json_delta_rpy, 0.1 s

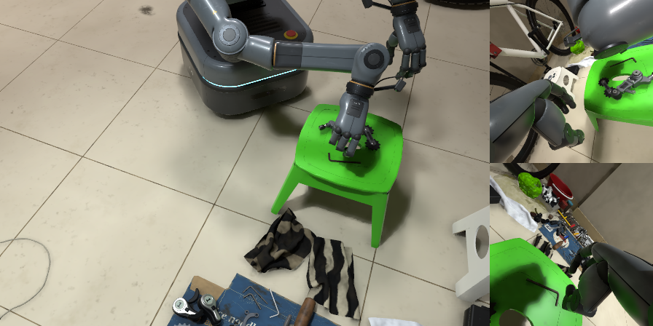R 662 1 291, -6 -13 -99, 76 -64 4, 10, tips 17 28 108, 26 64 109, 6 44 75, -13 41 66. L 522 238 360, 0 2 -100, -100 6 0, 43, tips 17 -17 123, 26 -76 124, 6 -76 125, -15 -77 121. Camera 1132 -464 1052, -55 23 -81, 39 92 0

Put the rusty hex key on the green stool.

{"right": {"position": {"x": -7.7, "y": -14.2, "z": 13.3}}, "left": {"position": {"x": 0.0, "y": -0.1, "z": 0.0}}}
